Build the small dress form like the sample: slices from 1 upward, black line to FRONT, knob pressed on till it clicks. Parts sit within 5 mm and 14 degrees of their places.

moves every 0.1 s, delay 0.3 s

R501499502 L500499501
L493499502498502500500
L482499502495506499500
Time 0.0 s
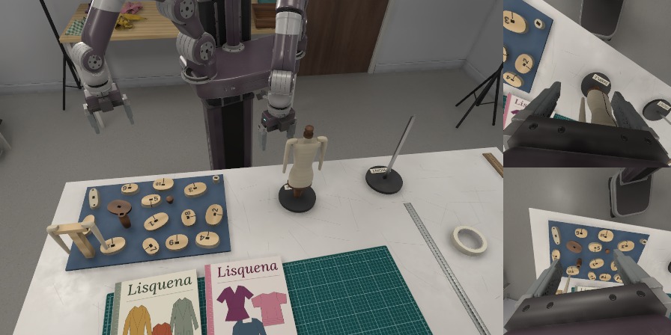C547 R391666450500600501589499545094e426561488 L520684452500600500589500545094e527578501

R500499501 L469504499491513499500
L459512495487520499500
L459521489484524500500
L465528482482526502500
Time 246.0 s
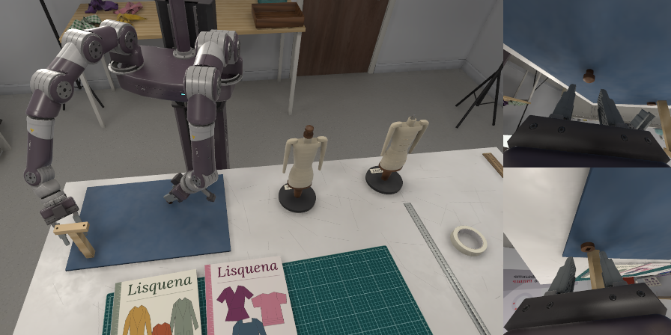C547 R360731387541574447579500562046e352634459 L428725430439574529458500409042e466618438

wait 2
L497506502
R501500501 L494512504
R506506497 L491518505
R511512492 L490519505499499500500
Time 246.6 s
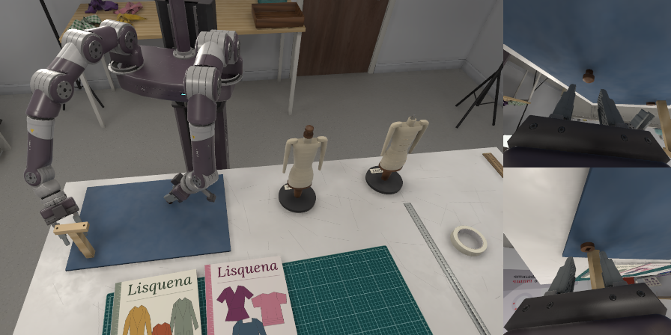C547 R360731387541574447579500562046e352634459 L428725430439574529458500409042e466618438

R512516490 L491518505
R510515491 L494513504
R506509495 L497507503
R502502499499500500460 L499502502500500501460
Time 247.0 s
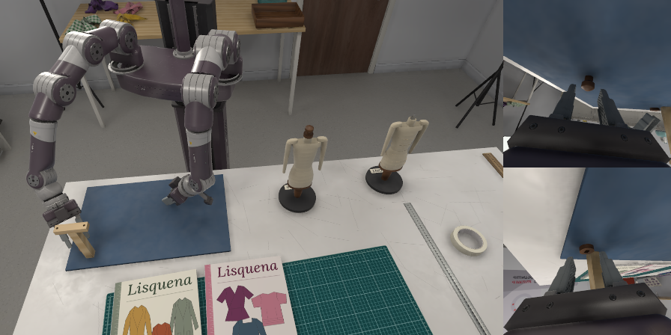C547 R362734385541575447579500562046e354638458 L425732431439574528458500409042e464624438

R501499501499500500460 L500499502500500501460
R500499501500500500468 L500499501500500500460
hold
R500498502 L500498501
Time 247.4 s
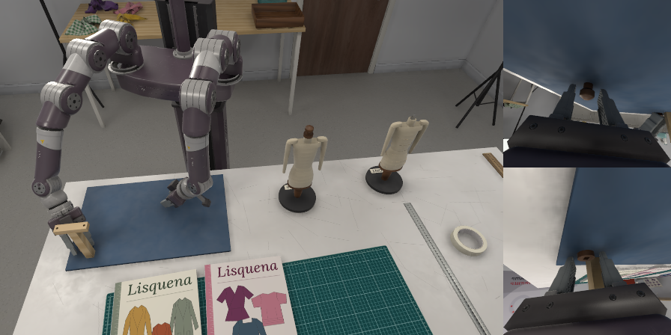C547 R365738382541574448579500562032e356644457 L423736432439574528458500409041e462628438

R497496506 L501489501
R493491510 L501477501
R493481510 L501461500500497499500
R496471508 L501449499501493499500
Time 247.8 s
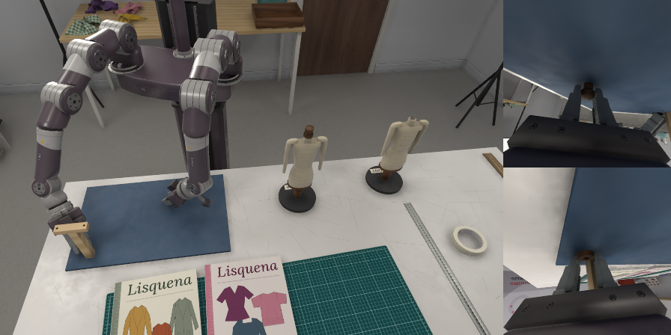C547 R365738382542574448579500562029e356644457 L423736432439574528458500409024e462628438

R499461510501497500500 L502441497503487498500
R501454515502494500500 L504438495504483497500
R509448519503490499500 L505437494503481497500
R519444522504486499500 L505436494502480498500
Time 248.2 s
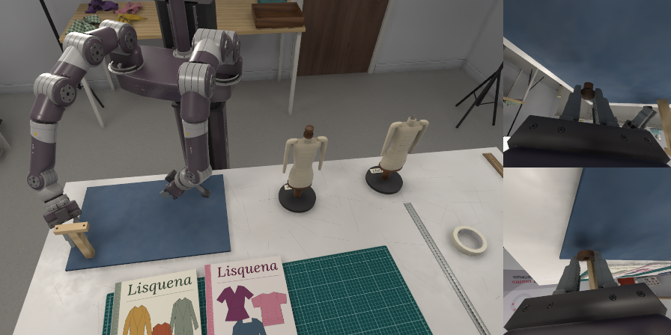C547 R362732385541574447579500562029e354635458 L423722432439575525463500407024e463613440

R530443518503484499500 L506437494502479498500
R538443511502484498500 L506437495501479499500
R542444505502485498500 L507436495500479499500
R543445502501485499500 L507436495500478499500
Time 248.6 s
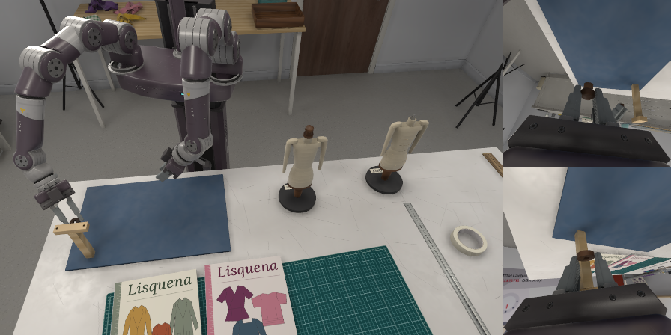C547 R365711392548576455571498571029e353614460 L425696429437577511489505401024e466588450

R543445501500485499500 L507436496499477500500
R542444502499486499500 L506436497497477501500
R541444502499487499500 L507439498496478502500
R542445503499487499500 L507444499496480502500
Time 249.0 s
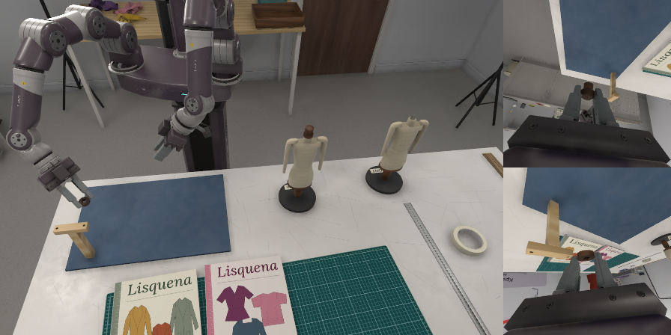C547 R381689395557576467554495584029e361597463 L428671427438578491520505402024e469567469

R542445503499486500500 L506457499497484502500
R542447503498487500500 L504471499498489502500
R540449503498488500500 L501484499499494502500
R536453504498489499500
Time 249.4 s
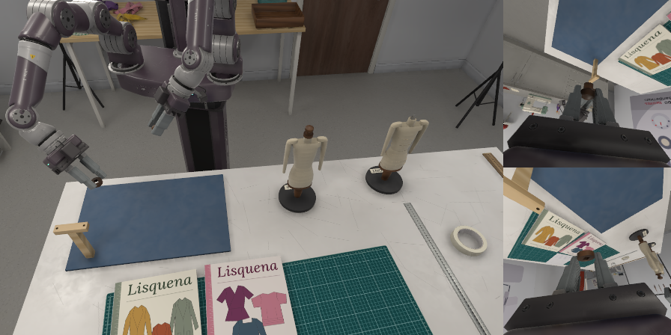C547 R397666395562575477538496593029e370586466 L430646426443576468549501413024e471554494

R527462503498492499500
R518474503499495499500
R509487503499497500500
hold
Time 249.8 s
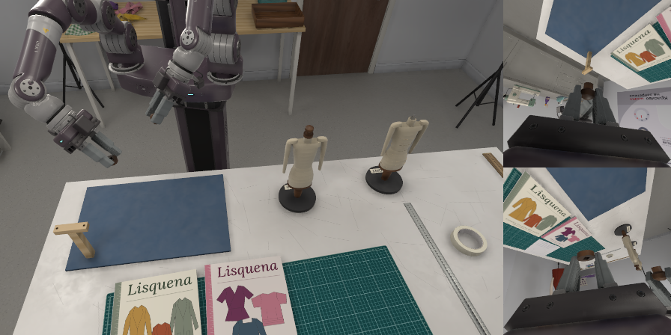C547 R414646396565575487521499598029e378580469 L431638425445574461558500419024e472552501

L500499501
R500499501
hold
B500504504
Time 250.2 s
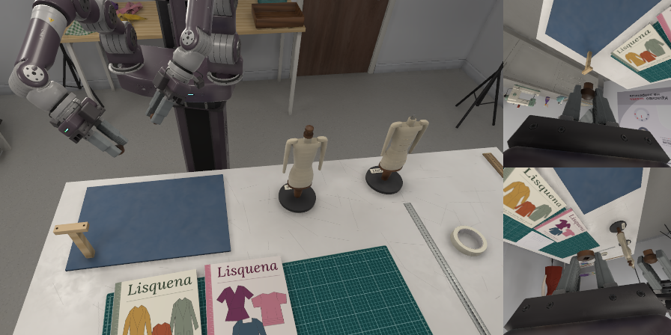C547 R419639397566574489516500599029e381578470 L431638425445574461558500419024e472552501

B499512512
B499521522
B498530531
B497538539
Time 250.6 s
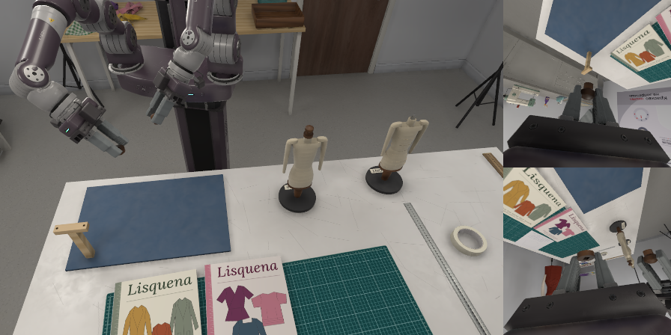C547 R420639397566574489516500599029e381578470 L432638425446574461559500419024e473552501

B496546546
B496553553
B495558559
B494563564
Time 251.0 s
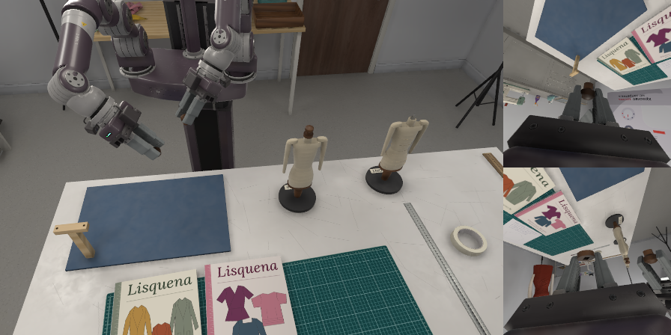C547 R447639395567574496506500600029e399578465 L457638425450574456566500425024e487552504

B493567569
B492570571
B492571573
B492571573
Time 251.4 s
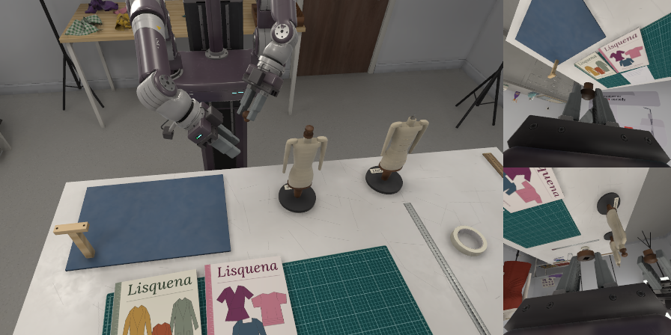C547 R496639399567574507489500599029e434578460 L500638430458574448578500438024e515552513

B492570573
L498499501500500499500 B493569571
B493566568
B494562563
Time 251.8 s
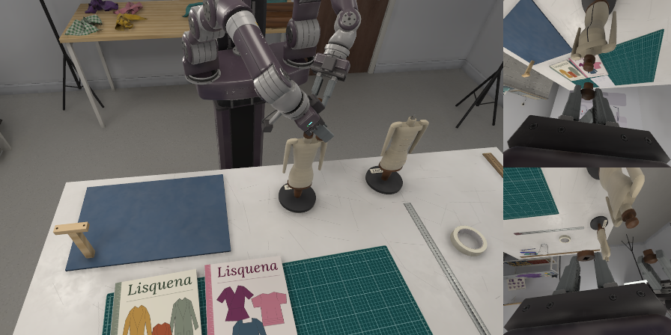C547 R554639416563575521468500595029e480578462 L552638447470574440590501456024e548552531

B495557558
B496551552
B496544545
B497536537
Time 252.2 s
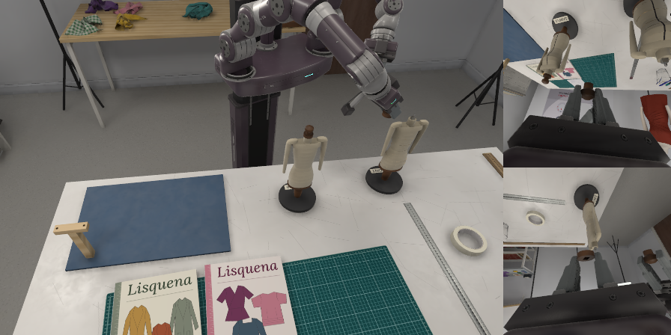C547 R602639441558575533450500587029e521578472 L594638471482574435596500473024e574552553

B498528529
B499520521
B499510511
hold
